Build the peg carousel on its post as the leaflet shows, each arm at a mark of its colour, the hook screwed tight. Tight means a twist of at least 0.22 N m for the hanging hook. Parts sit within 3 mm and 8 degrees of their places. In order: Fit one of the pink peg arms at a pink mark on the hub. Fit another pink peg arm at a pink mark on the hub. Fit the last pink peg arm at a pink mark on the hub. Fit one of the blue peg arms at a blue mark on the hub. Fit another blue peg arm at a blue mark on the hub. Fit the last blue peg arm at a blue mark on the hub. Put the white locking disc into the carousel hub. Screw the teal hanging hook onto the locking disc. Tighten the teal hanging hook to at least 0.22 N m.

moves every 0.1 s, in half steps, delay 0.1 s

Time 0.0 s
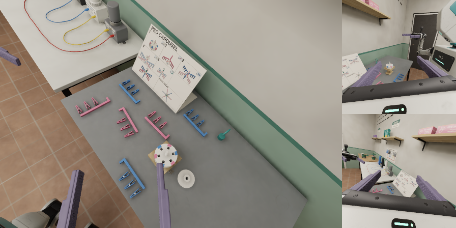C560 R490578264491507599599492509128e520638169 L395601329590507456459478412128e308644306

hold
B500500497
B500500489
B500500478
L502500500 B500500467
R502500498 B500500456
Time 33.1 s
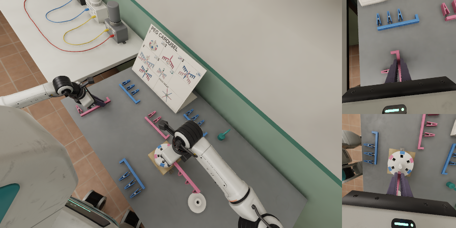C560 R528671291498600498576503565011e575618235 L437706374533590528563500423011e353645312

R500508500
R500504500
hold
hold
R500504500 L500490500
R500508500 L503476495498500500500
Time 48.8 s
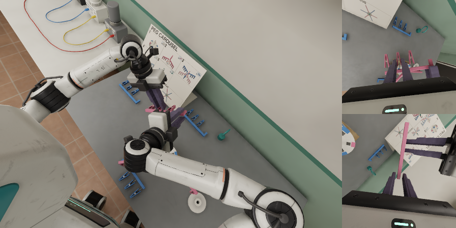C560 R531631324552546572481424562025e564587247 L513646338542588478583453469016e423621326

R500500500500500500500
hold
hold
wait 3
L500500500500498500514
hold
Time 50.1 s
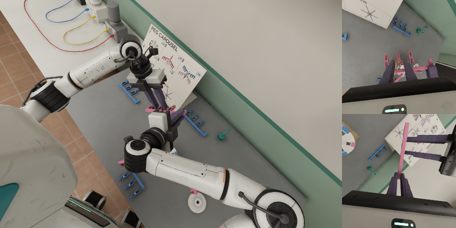C560 R531631325552546572481424562011e564587247 L513646338542588479583453470030e423621326

L476446513
R500502500500502502500 L465446523502502500503
R499504496501508506500 L468482531506504501500
R499510494500514512500 L464522545514506502500
R501518492500520516500e486500516 L453544567523510503500
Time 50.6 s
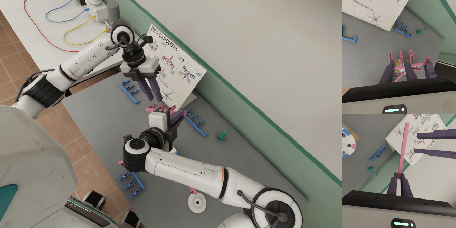C560 R531632324553547570485423563011e563587248 L506639344541589481582455466033e421616328

R501522490501526520500e480486517 L442552581527512502500
R500522488499530522500e476472513 L439554585527512504500
R500520486499530524500e475466507 L441554585529512504500
R500524486501528524500e478470505 L443556583529512504500
R498524486501528524500e487488508 L444560578527512504500
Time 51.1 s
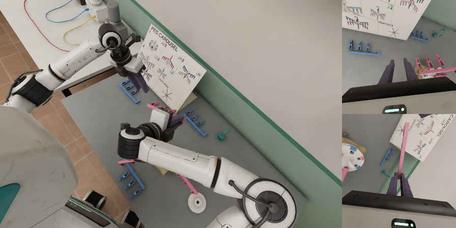C560 R531638321559560554520424561011e557581252 L490655368537593502578470445033e406622331

R498522486499530524500e493502509 L448570576525512503500
R498522486499530524500e491494505 L451576571525510503500
R498520486501528522500e492492503 L451578569525510503500
R496520486501528522500e499502504 L453576567523510503500
R496522488499528524500 L453578567523510503500
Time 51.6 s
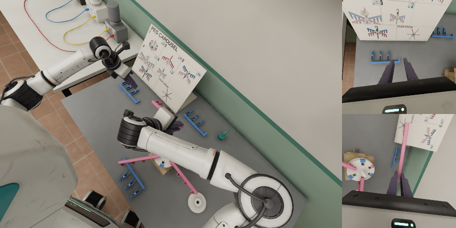C560 R531644317557572538552432551011e555581253 L476675387535592518572486432033e395631330

R496522488499530524500 L455578567523510503500
R496522486501530524500 L456578564523508503500
R496522486501528522500 L463568552518506502500
R496520488501528522500 L476552532512504500500
R496520488501530524500 L488532518
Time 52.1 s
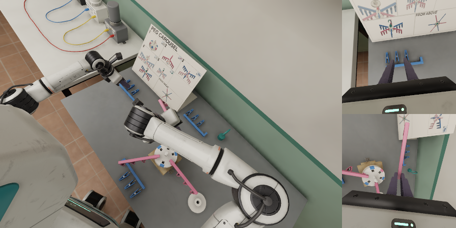C560 R530650314549583525576445535011e557584254 L466693402535588531567499426033e390638328

R494520487501530524500 L497514506502500500500
R494520487499528524500
R494520489499528522500
R495520491501528522500
R494522489501530524500
